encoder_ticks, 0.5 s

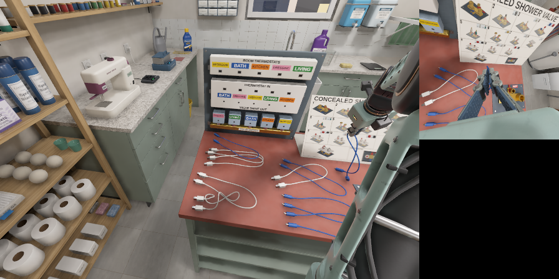R joints 10 19 -19 98 10 30 -52, 597 -285 246, 50 -28 -82, 20 -88 42, 3. Torso joints 370. Base. Camera 4 149 636, 76 13 -64, 17 -99 0
2165,2263,1828,3159,2159,2387,1453,3,370,0,0,2048

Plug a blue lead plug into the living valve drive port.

2037,2236,1786,3339,2083,2242,1586,0,370,0,0,2048
